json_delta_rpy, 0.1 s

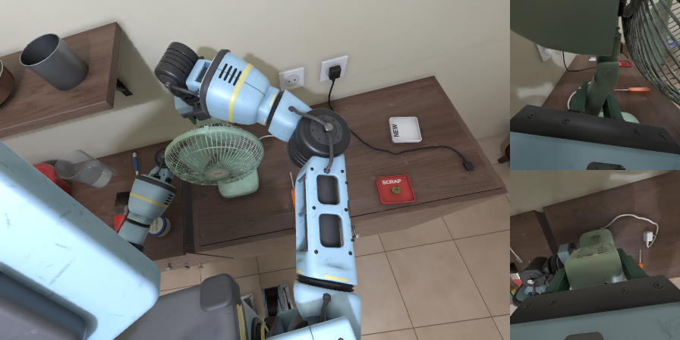R 595 -159 266, 10 -2 -100, -10 -99 1, 76. L 557 -173 144, -10 -99 -13, -96 13 -26, 26. Base. Camera 168 -262 786, 42 5 -91, -26 -95 -18

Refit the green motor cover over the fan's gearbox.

{"right": {"grip": 0.61}, "left": {"grip": 0.16}}
